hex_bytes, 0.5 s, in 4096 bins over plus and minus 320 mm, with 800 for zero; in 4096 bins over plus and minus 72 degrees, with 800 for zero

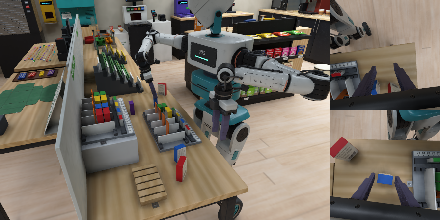R -85 626 1344, 26 96 5, 17 0 -99, 61. L 208 543 772, 0 100 -1, 31 -1 -95, 54. Base. Camera 706, -1 49 87, 100 3 0

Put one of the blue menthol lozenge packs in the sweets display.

7F580182C8007F87FAAEF800800800800800800948800800800
